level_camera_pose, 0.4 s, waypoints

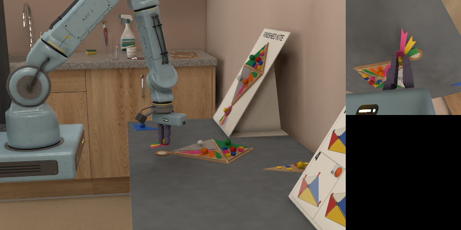R -36 411 1401, 0 100 -1, -85 1 52, 11. Camera 1234, 0 23 97, 100 1 0
R491603600500600499415501552011

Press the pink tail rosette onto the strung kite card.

R488606612500600499414501550009
